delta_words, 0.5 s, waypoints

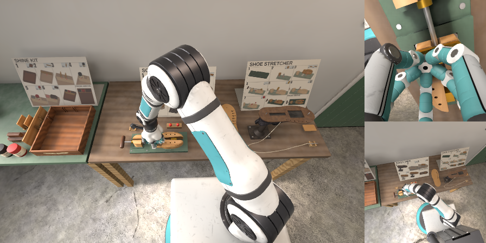R -143 852 416, 0 100 0, 94 0 35, 13, tips 0 -16 144, 15 -7 144, 9 11 144, -6 11 144, -14 -2 143. Base. Camera 917, 0 84 54, 100 0 0

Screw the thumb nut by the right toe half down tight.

R right 0 tipaway 0 close 13t500507496i488510491m494490493r505491494l511493495 B500500500
